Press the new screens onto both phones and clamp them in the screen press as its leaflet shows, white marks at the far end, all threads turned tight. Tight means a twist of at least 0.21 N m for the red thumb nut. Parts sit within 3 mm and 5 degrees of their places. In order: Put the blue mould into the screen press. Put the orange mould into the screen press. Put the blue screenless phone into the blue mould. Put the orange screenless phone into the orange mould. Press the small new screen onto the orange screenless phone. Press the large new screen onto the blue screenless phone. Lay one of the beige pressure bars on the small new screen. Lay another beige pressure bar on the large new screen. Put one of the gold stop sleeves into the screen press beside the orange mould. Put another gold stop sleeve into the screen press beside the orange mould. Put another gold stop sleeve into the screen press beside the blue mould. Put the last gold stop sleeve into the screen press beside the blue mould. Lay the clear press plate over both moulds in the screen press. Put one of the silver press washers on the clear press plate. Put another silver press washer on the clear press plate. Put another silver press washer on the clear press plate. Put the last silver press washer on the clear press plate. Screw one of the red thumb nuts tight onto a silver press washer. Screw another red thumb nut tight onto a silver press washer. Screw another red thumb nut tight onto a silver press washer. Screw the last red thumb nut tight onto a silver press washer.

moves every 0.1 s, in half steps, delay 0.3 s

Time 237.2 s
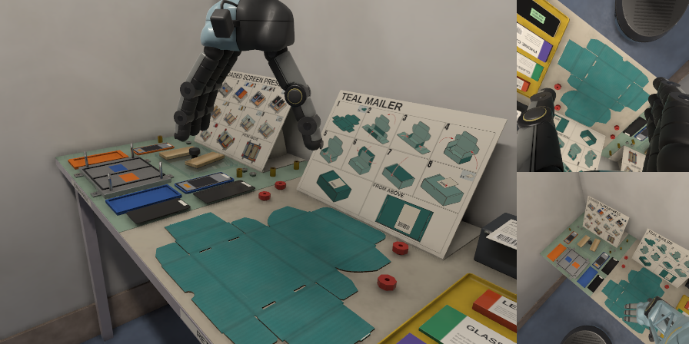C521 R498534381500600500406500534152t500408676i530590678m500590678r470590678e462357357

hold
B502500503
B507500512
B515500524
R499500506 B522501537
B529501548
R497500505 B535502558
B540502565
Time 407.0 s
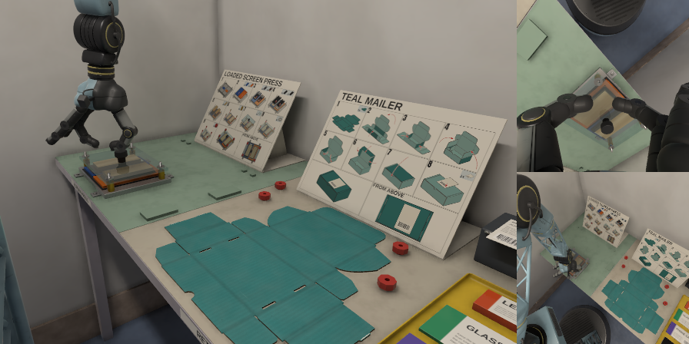C521 R403574482490599501401490512028t500473658i530622659m500524660r470624657e413392460

B486500483
B472501465
R505498493 B459502449
B451503439
B449503438
R500500500 B453502443
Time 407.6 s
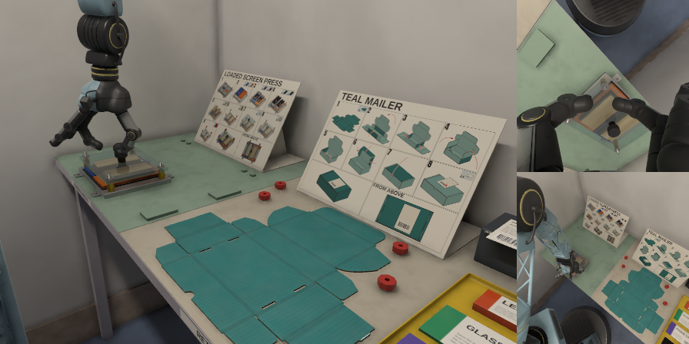C521 R415574469490599502403490520028t500473658i530622659m500525660r470624657e423392447

B462502454
B475501469
R498500502
R495500505
hold
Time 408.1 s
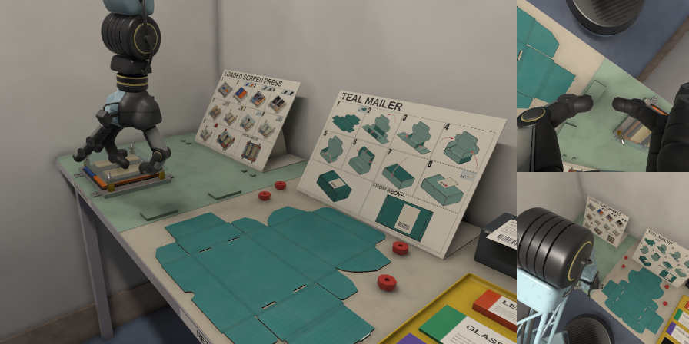C521 R437574439490599504408489537028t500473658i530622659m500525660r470624657e442392414

hold
hold
hold
hold
hold
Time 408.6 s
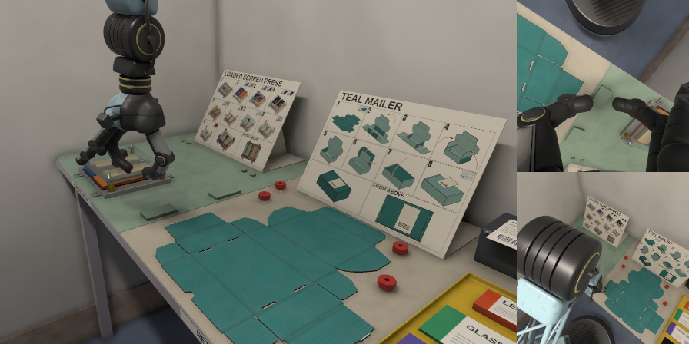C521 R437574438490599504408489537028t500473658i530622659m500525660r470624657e441392414

hold
Rt500496504i500501499m500504504r500498502
Rt500480516i500493506m500521515r500489510
Rt500455521i500484512m500545520r500477517
Rt500445514i500474515m500557513r500472518
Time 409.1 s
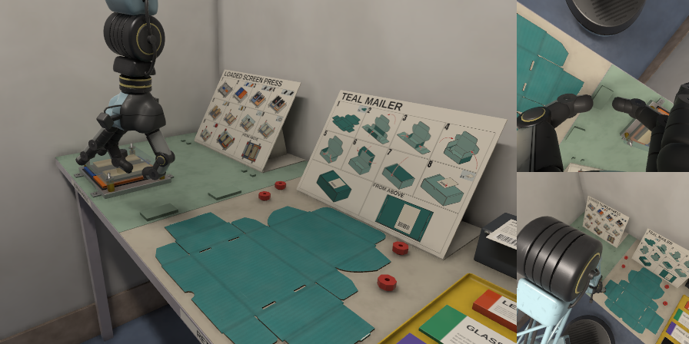C521 R437574438490599504408490537028t500473658i530622659m500525660r470624657e441392414

Rt500456504i500480511m500541504r500479512
Rt500472497i500485507r500492503
Rt500486497i500492503m500510498r500501498
Rt500493498i500495502r500505497
Rt500498499i500497501m500502499r500501497
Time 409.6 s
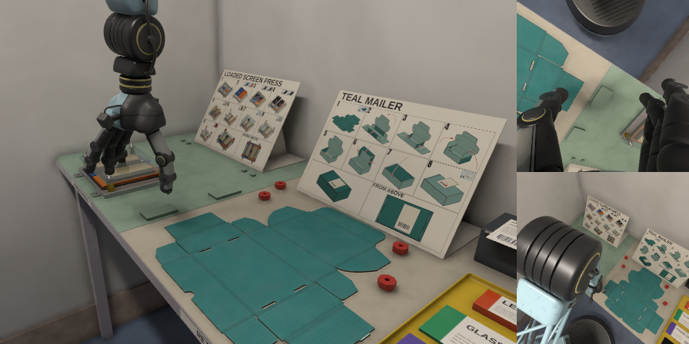C521 R437574438490599504408490537142t500417678i530597675m500583680r470591680e441392414

Rt500503499i500495500m500495499r500498497
R504500501t500507500i500492501m500491500r500493498
R514500508t500509500i500490500m500490500r500492498
R525500514t500510500i500490500m500490500r500491499
R539500524500498498500t500510500i500489500m500490500r500490500
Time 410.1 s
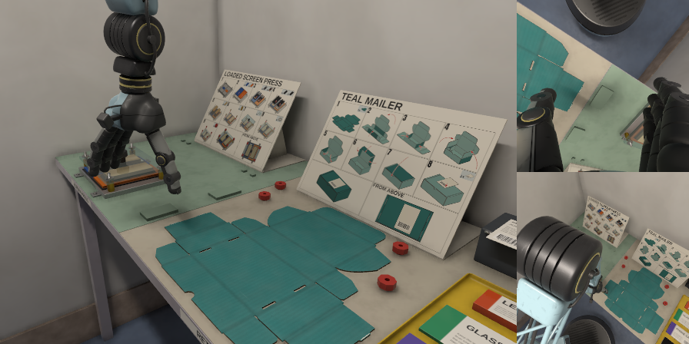C521 R437574438490599504408490537152t500411676i530588678m500586678r470586680e442392414

R555500533499498496500t500508500i500489500m500489500r500490500
R571500544499498496500t500506500i500489500m500489500r500489500
R584500548497498496500t500506500i500489500m500489500r500489500
R590500551497498496500t500507500i500489500m500489500r500489500
R591498553499498496500t500508500i500489500m500489500r500489500
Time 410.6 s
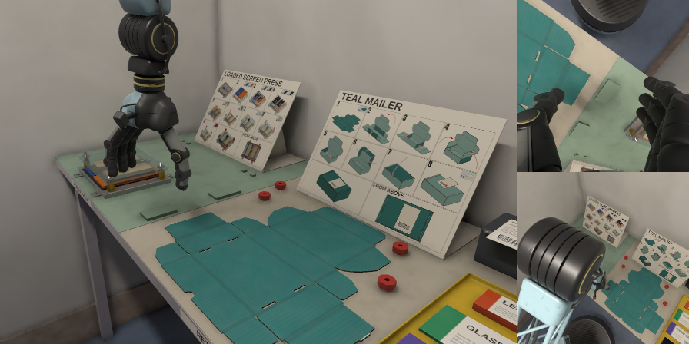C521 R449574445492600503407491536120t500425677i530569678m500568678r470570679e444394414

R589498553499498496500t500508499i500489500m500489500r500489500
R588500551499498496500t500509499i500489500m500488500r500489500
R591500553499498494500t500510500i500488500m500488500r500489500e515530518
R591502553t500510500i500488500m500488500r500488500e516534520
R589506553501498494500t500511500i500488500m500488500r500488500e520540521
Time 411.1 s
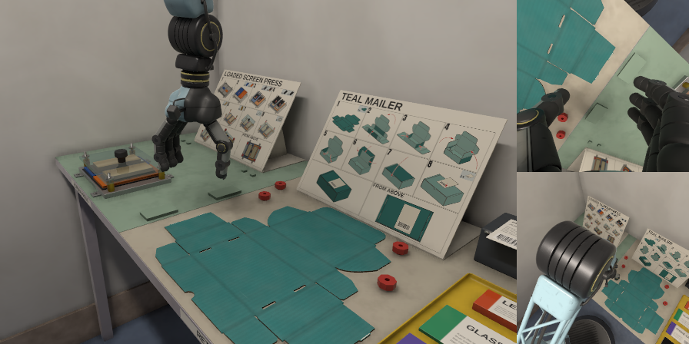C521 R469574457494600501406494535096t500434676i530555678m500553678r470555678e450400416

R589516553t500510500i500488500m500488500r500488500e526550520
R584530550499498494500t500510500i500489500m500495500r500489500e529560523
R577544545499498496500t500510500i500495500m500495500r500494500e529570527
R564554537499498496500t500511500i500496500m500497500r500495500e527572528
R550558528501498496500t500512500
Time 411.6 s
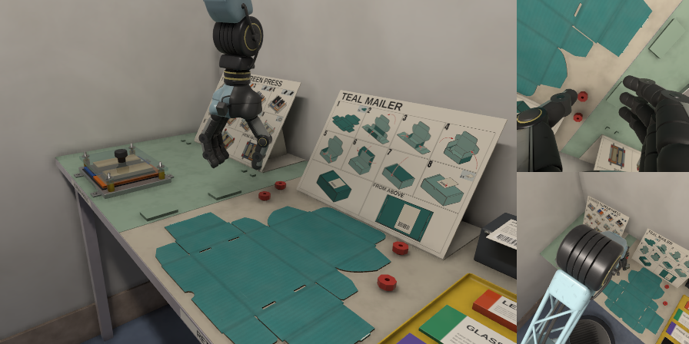C521 R494577471497600500406498533063t500449676i530536678m500535678r470536679e456412420

R530554519t500508500
R516544509t500509498i500494499m500494499r500495499
R505528505t500502500i500499500m500499500r500500499
R500514502t500504500r500501500
R500504500i500502500m500502500
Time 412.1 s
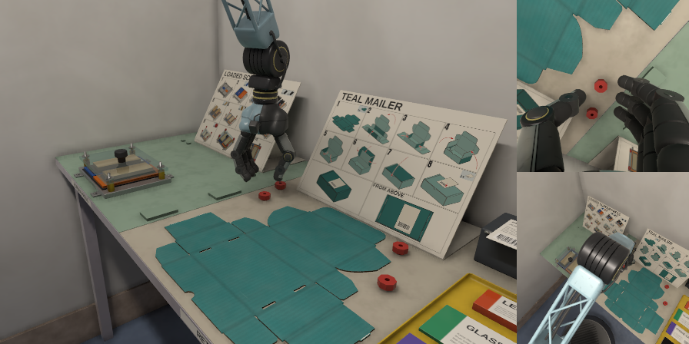C521 R506591478499600500405499532046t500462676i530531678m500531678r470531678e462428426

hold
hold
hold
R498510500
R496520501
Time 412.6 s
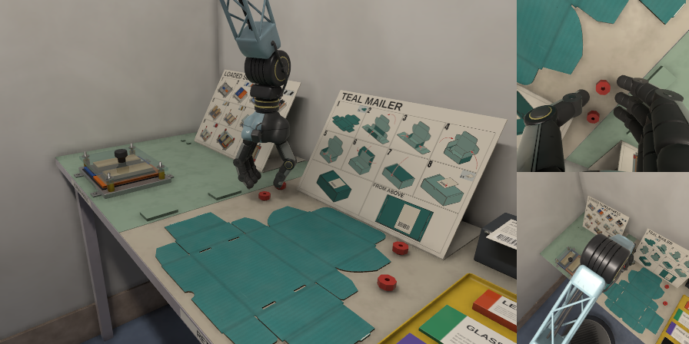C521 R506593478500600500405500532042t500466676i530531678m500531678r470532678e462429426

R496530501
R498532500
R500532498
R500526500500498498500
R500520500
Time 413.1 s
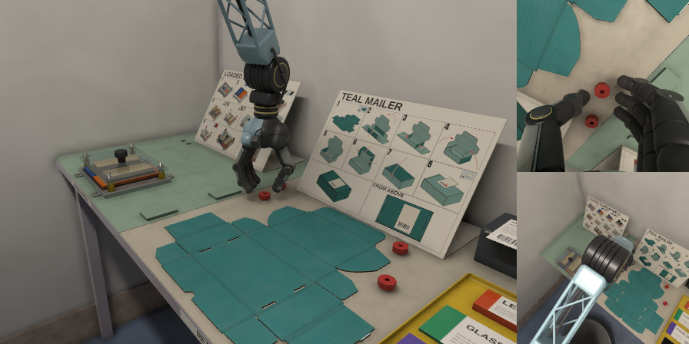C521 R505599478500600500405500532042t500466676i530531678m500531678r470532678e463433427

R498512502500500500500
hold
hold
hold
Rt500502500i500498500m500498500r500498500
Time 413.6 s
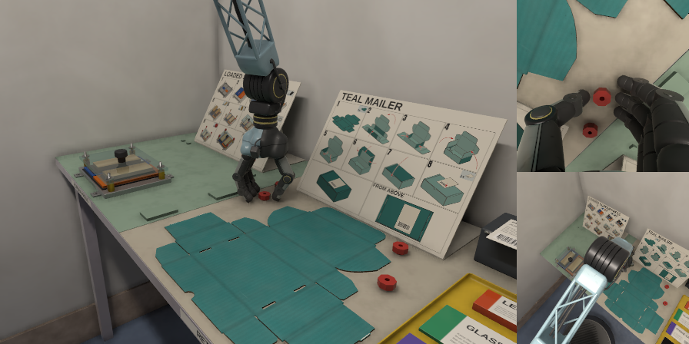C521 R506602478500600500405500531042t500466676i530531678m500531678r470532678e464437429

R500502498t500506500i500495500m500495500r500494500
Rt500509500i500492500m500492500r500491500
Rt500505500i500495500m500495500r500495500
R498502500t500506500i500495500m500495500r500494500
Rt500506500i500496500m500496500r500496500
R498498500i500496500m500496500
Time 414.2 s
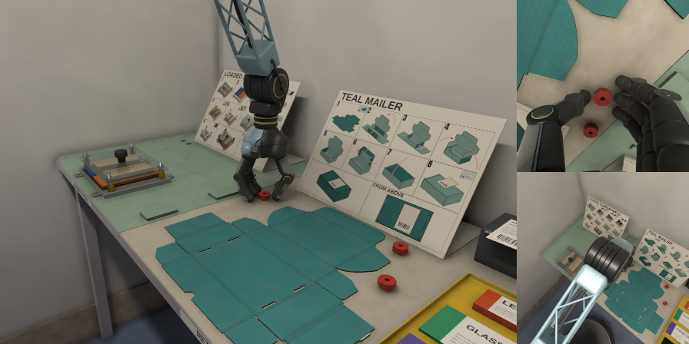C521 R506602478500600500405500531031t500471676i530525678m500525678r470525678e464437429

R496494501t500504498i500499499m500499499r500499499
R487480508500498500500t500506497i500499499m500496498r500498499
R473462517500496500500t500508497i500498499m500494498r500497499
R442442539500492500500m500493498r500497499
R411432559500488500500t500507498i500497499m500492498r500497499
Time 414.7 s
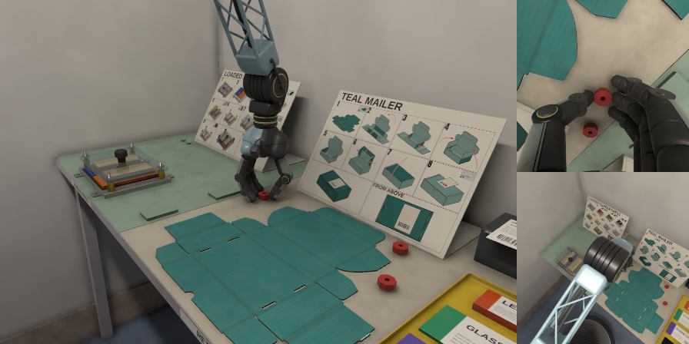C521 R505602478500600500405500531026t500474676i530521678m500524678r470521678e463435429

R382428580500486500500m500491497
R367434587498484500500i500498500r500498500
R362450590498484500500
R364466589500484500500e412476554
R362484590500484502500e415492556
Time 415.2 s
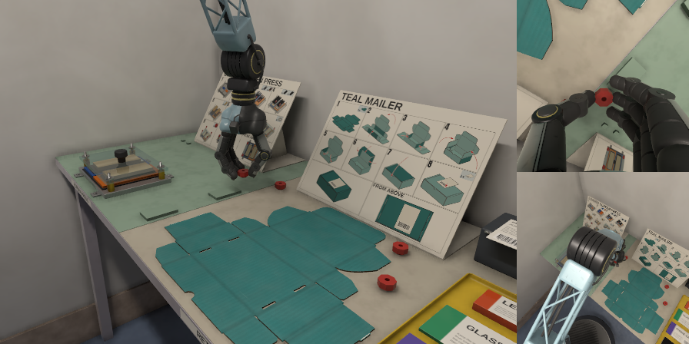C521 R485586491500600500403500523025t500476675i530518676m500525678r470517677e448421436

R362492590500482502500e417504558
R362500590500484500500e420512555
R364500589500484500500e422516551
R364500591500484500500
R362500590500484502500i500499500m500490498
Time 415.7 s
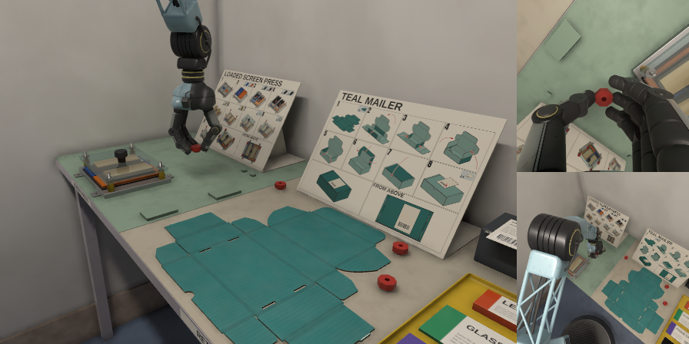C521 R447580516500600500400500507025t500476675i530517677m500525678r470516677e426419450

R362500590500484502500
R367498587502484500500
R380500578502484500500
R400500565500486500500
R436500542
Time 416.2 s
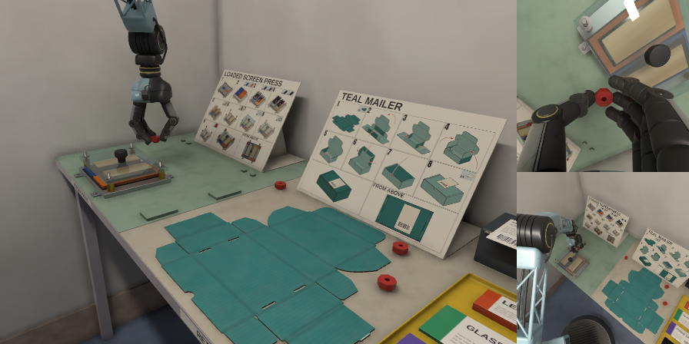C521 R413580539500600500400500493025t500476675i530517677m500525679r470516677e406426461

R465500522502496500500
hold
R496500501
Rm500489497r500499500
hold
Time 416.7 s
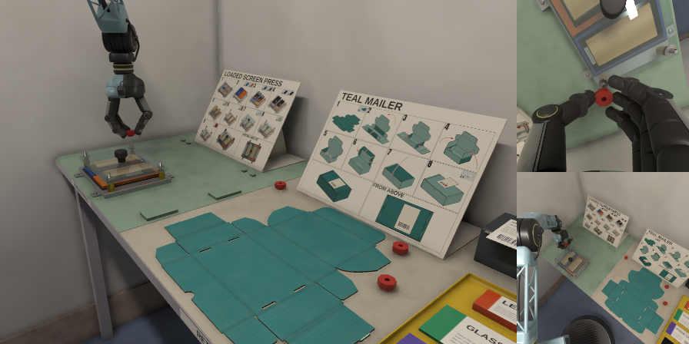C521 R397580549501600500401501486025t500476675i530517677m500525679r470516677e397431466

hold
R506508491499500508500
R513516483499500514500
R516520485498500513500
R505518495
R496516501500500502500t500506499m500489496
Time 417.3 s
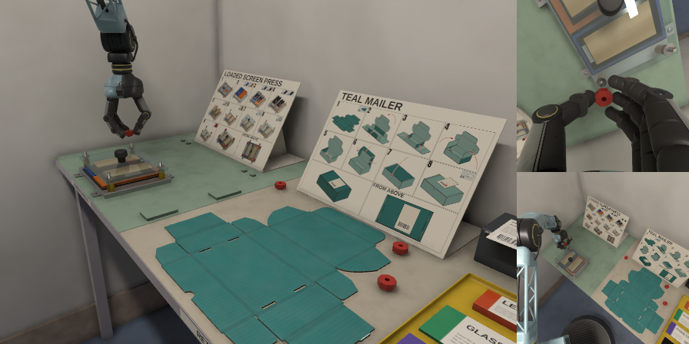C521 R398582547496600500401496486025t500476675i530517677m500524679r470515677e402432465

R498514502t500505499
R502512502r500501500
R500510502m500490497
R498510500i500501500m500491497
R500510500500504500500
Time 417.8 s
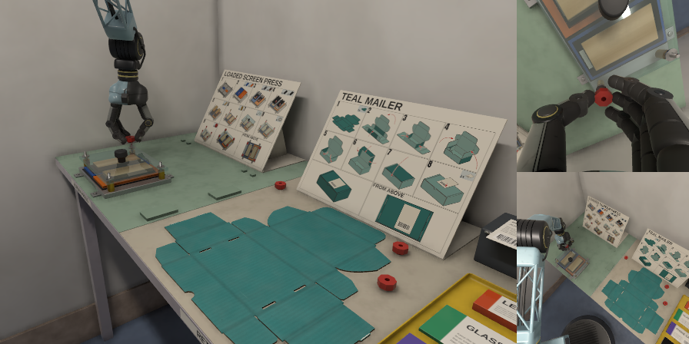C521 R399586547493600500401493486025t500476676i530517677m500524678r470515677e404435466

R502510498500524500500
R500508498500548500500
R500504498500576500500
R500502498500594500500m500490497
R498502498500606500500i500499500m500489497e438484507
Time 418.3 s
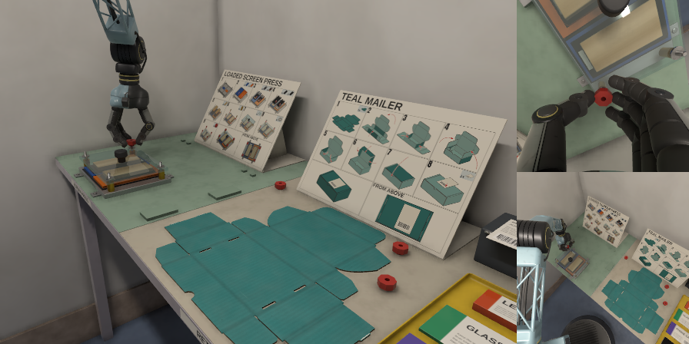C521 R399588547493600500400493496025t500476676i530517677m500524678r470516677e403436466

R498502498500608500500
R498502498500600500500
R498502498500584500500
R500502498500560500500
R500502500500530500500
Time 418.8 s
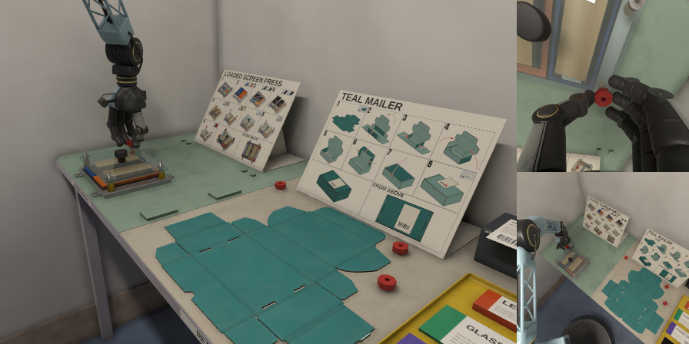C521 R398589547496600506438493578025t500476676i530517677m500524678r470516677e389432468

R500502500
hold
hold
R460498515491500497500t500503499m500494498
R427496533485500497500t500501500m500499500
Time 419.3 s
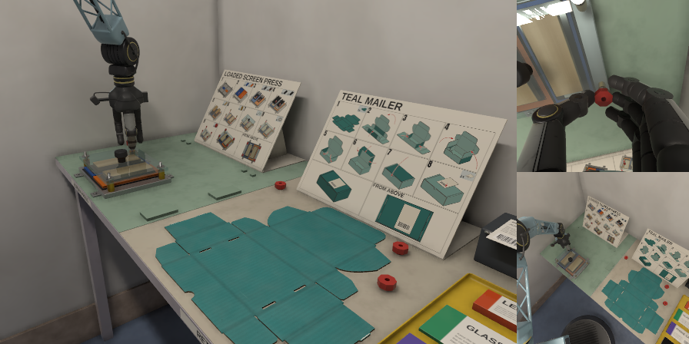C521 R398589547498600507461493592025t500476676i530517677m500524678r470516677e384432468

R428498553489498496500t500501499i500501500m500502500r500501500
R477500563t500504499m500505501
R540500554t500499499i500506500m500505500r500505500
R574498540t500494500i500510501m500507500r500510501
R575500509t500490501i500512501m500507500r500512501
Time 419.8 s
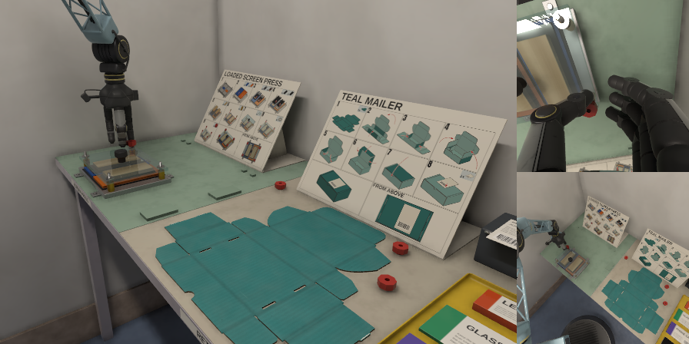C521 R388588555500600500461500592026t500475676i530517677m500524678r470517677e374440471

R557502476t500488501m500504500
R510500452t500490501e502460489
R464498446r500503500e476452488
R428500462t500499500e452466492
R414500487t500505499r500501500
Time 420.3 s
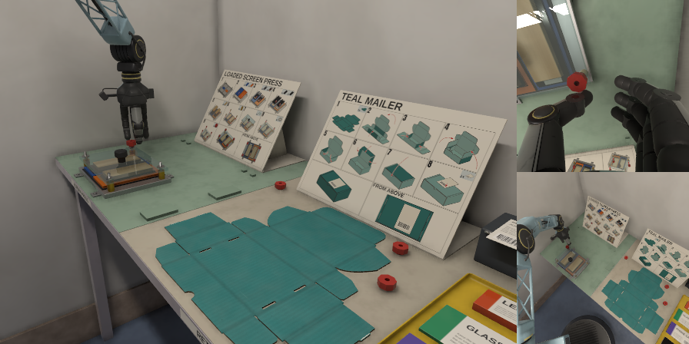C521 R401588555500600500461500592041t500466676i530529678m500530678r470529678e382441472

R441500525t500509499
R484500550t500509499
R538502552t500504500
R572502540
R585502509
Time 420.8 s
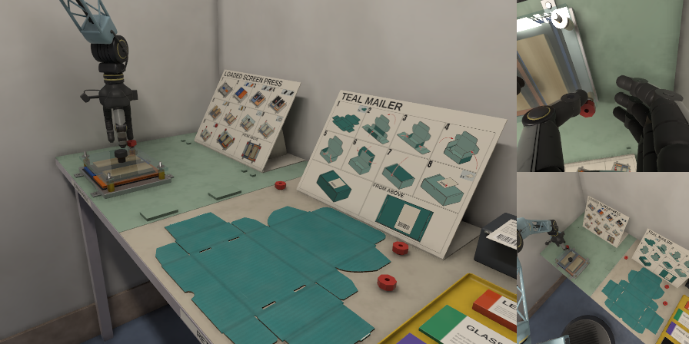C521 R388588554500600500460500592042t500465676i530530678m500530678r470530678e374440471

R565504476t500494502
R510502452t500493502
R462498446t500497500
R428498460
R412500487
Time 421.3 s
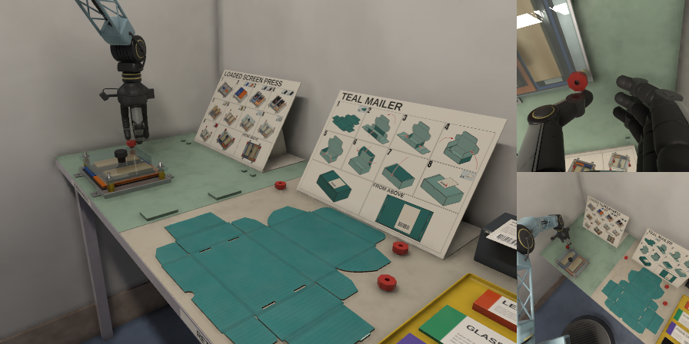C521 R402589557500600500461500592038t500469676i530530678m500530678r470530678e382442472

R434500526t500507499
R481500550t500508499
R540500552t500503500
R574500540
R583502510
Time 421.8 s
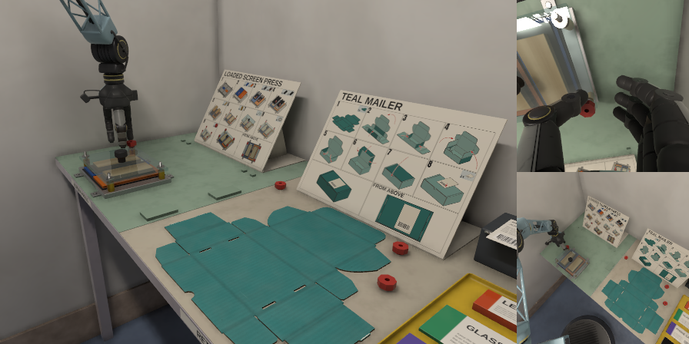C521 R388588554500600500460500592041t500466676i530530678m500530678r470530678e374440471

R565504476t500493501e532490496
R511502449
R462498446
R428500462t500499500
R410500488t500503500
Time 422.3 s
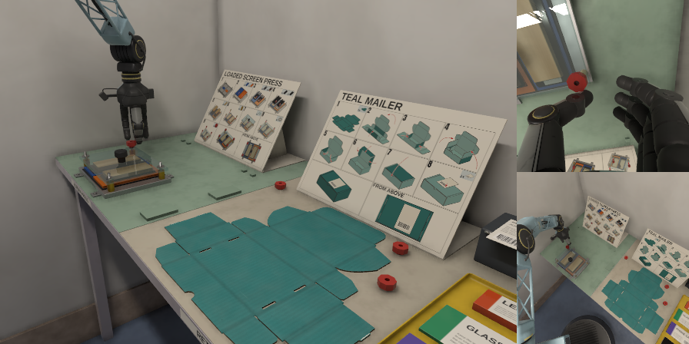C521 R402589557500600500461500592038t500469675i530530678m500530678r470530678e382442472

R433500524t500507499
R481500550t500509499
R540502552t500504499
R574500540t500501500
R583500508
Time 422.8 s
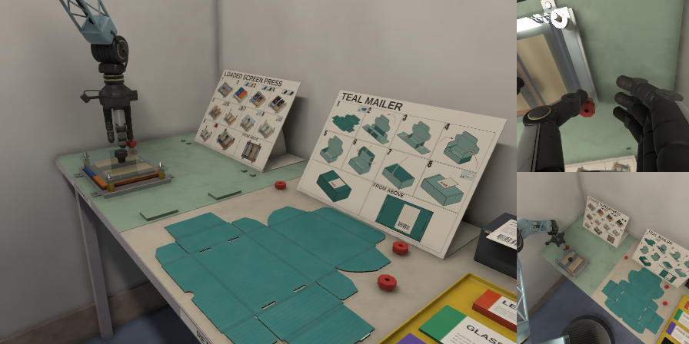C521 R387588553500600500460500592042t500465676i530530678m500530678r470530678e373440472

R563504477t500493502
R510502452t500492502
R462498446t500497501
R428498462
R410500486t500503499
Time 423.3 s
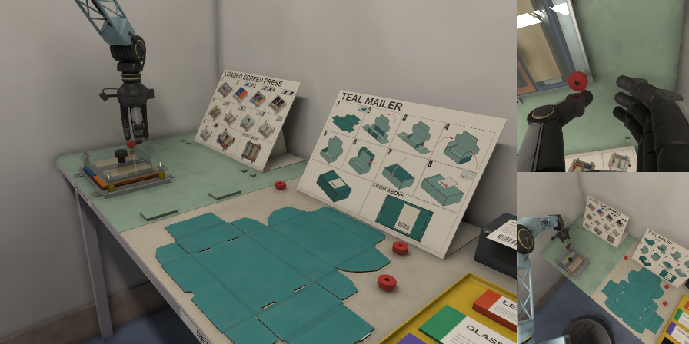C521 R402589555500600500461500592039t500468676i530530678m500530678r470530678e382442472

R436500526t500508498
R481500550t500509498
R540500552t500503499
R572500540t500501500
R583500510t500497501e543518504
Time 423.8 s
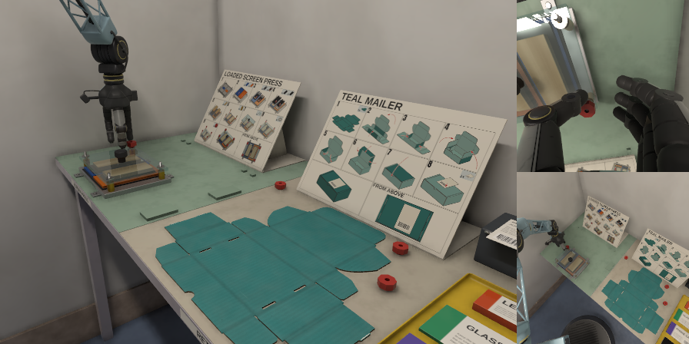C521 R388589555500600500460500592040t500467676i530530678m500530678r470530678e374440472

R565504476t500493502
R511502449t500493502
R462498444t500497501
R428498462
R410500488t500503499
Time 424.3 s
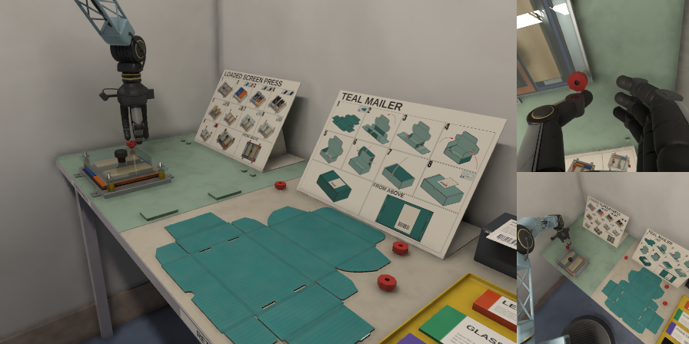C521 R402589557500600500461500592039t500468675i530530678m500530678r470530678e382442472

R436500526t500507499
R481500550t500508498
R540500552t500503499
R572500540t500501500
R583500510
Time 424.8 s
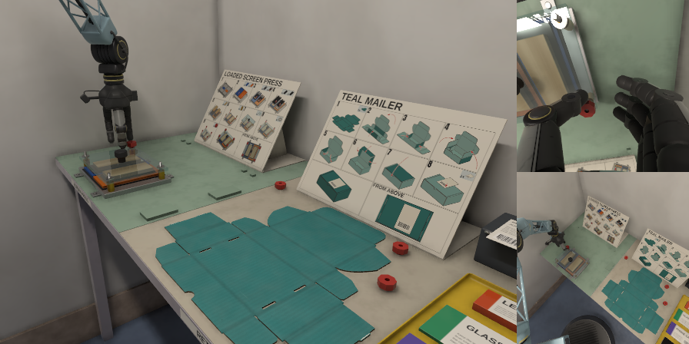C521 R388589553500600500460500592041t500466676i530530678m500530678r470530678e373440472

R563504477t500493502
R511502449t500493502
R465498441t500497501
R430498460
R413500489
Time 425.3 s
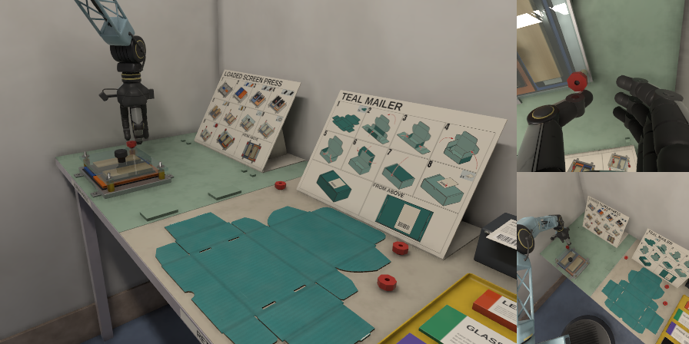C521 R402589557500600500461500592039t500469676i530530678m500530678r470530678e382442472

R434500530t500506499
R479500554t500507498
R538500554t500503499
R572500540e541542511
R583500508e545514502
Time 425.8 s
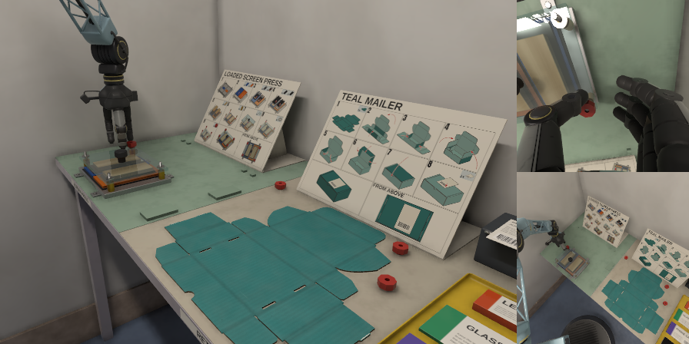C521 R388589554500600500460500592041t500466676i530530678m500530678r470530678e374441472

R564504470t500494502e535484494
R517502436e512450486
R478500423e487438482
R470498444t500499500
hold
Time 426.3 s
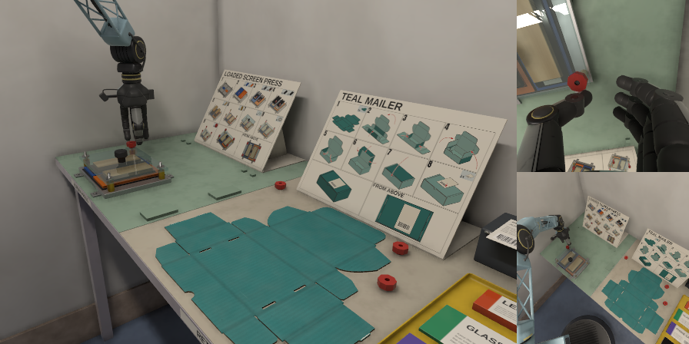C521 R402589556500600500461500592039t500468676i530530678m500530678r470530678e382441472

R500500498t500501499
Rt500501500
hold
R498500500500484500500t500503500i500497500m500497500r500497500
R498500498500454500500t500507500i500494500m500493500r500493500
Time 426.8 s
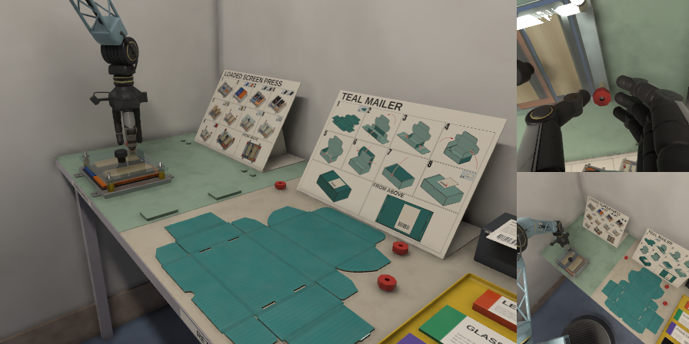C521 R398589547500600500460500592040t500467676i530530678m500530678r470530678e379436470

R500500498500446500500t500510500i500490500m500490500r500490500
R498498498500468500500t500512500i500489500m500489500r500489500
Rt500505500i500493500m500493500r500493500
R498500500t500510496i500498499m500496498r500498499
Rt500522490i500495497m500490495r500494497
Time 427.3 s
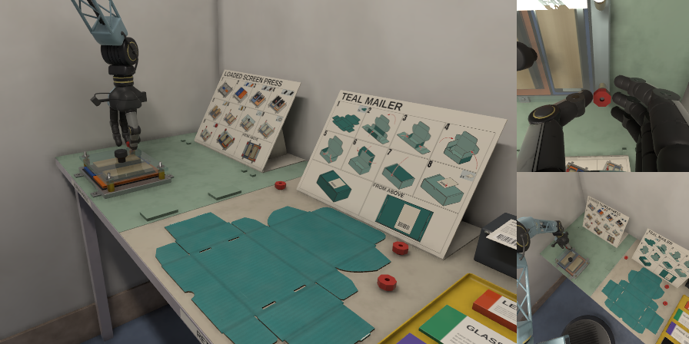C521 R398589547500600500438500578027t500473676i530523678m500524678r470523678e383435469

Rt500530485i500490495m500485493r500490495
R496500503500502500500t500528486i500491496m500484494
Rt500528487i500491497m500479493r500491497
R495496505500502500500i500496499m500478493r500495499
R495496505500502500500
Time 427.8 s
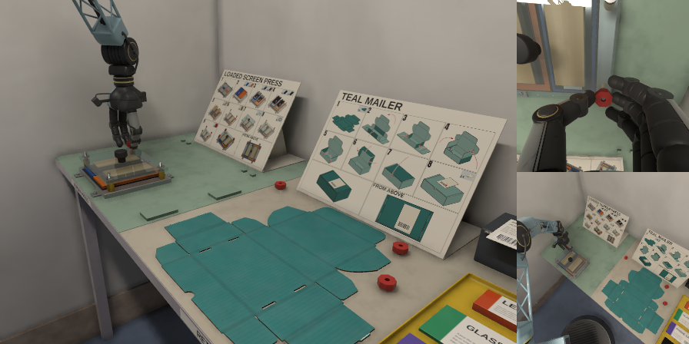C521 R398590546500600500437500578023t500478675i530512674m500525678r470512674e383435469

Rt500526488
R495496505500502500500m500477493
R493498505500518500500
R493498507500544500500
R493498507500566500500
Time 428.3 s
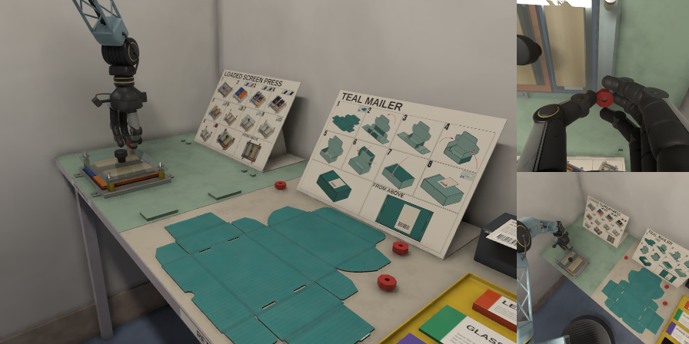C521 R398590546500600500438500578023t500479674i530507673m500525678r470506673e383435469

R493498507500578500500
R496498509500582500500
R496498509500582500500
R497498509500582500500
R497498509500584500500
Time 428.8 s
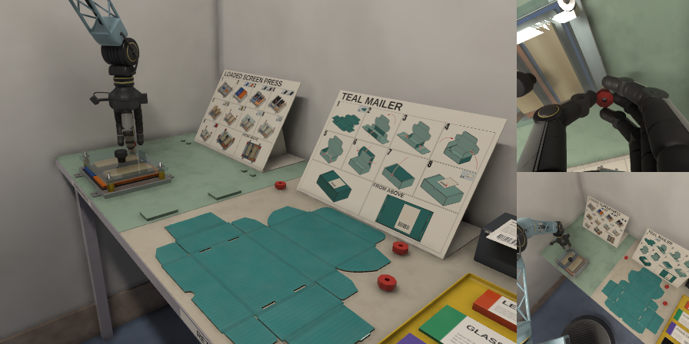C521 R398590546500600500486500599023t500479675i530507673m500525678r470506673e377436470

R499498508500584500500e456516506
R499498508498584500500e454518504
R501498508498584500500
R503498508500584500500
R503498506500582500500
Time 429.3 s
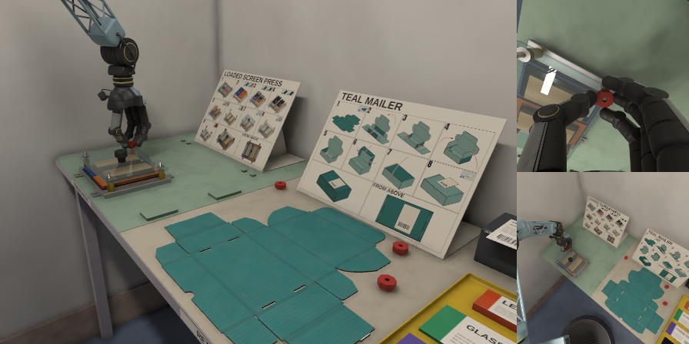C521 R397590547500600500561500580023t500479674i530507673m500526678r470506673e367438471

R505498505500582500500
R505498505500584500500t500525489m500476492
R507498503500584500500
R507498503498584500500
R508498501498584502500
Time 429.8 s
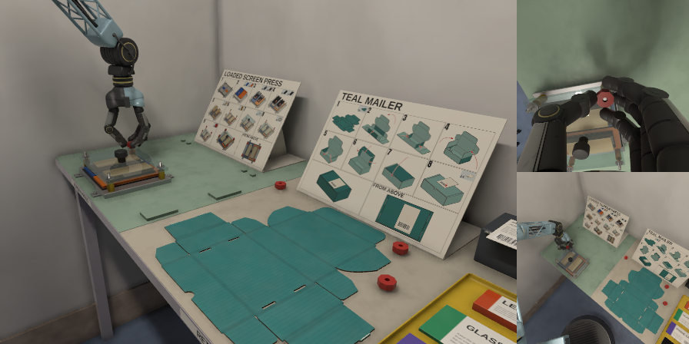C521 R397590547500600500596500528023t500479675i530507673m500526678r470506673e358442471

R508498499500584500500e472520501
R508498497500586500500e467518498
R508498497500576500500e474520501
R508498497500556502500
R508498497500534500500
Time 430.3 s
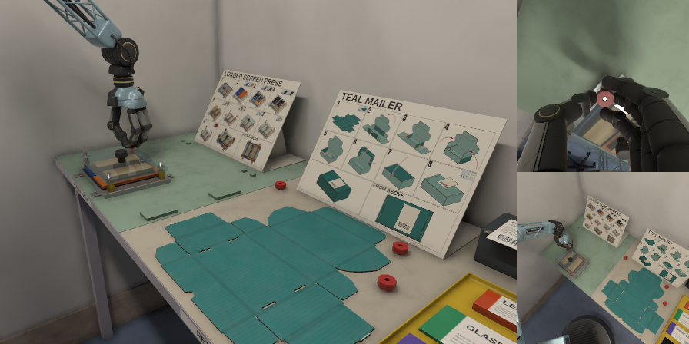C521 R397589548500600500588500452023t500480675i530507673m500526679r470506673e351447471

hold
hold
Rm500474490
hold
Rt500519492m500480494
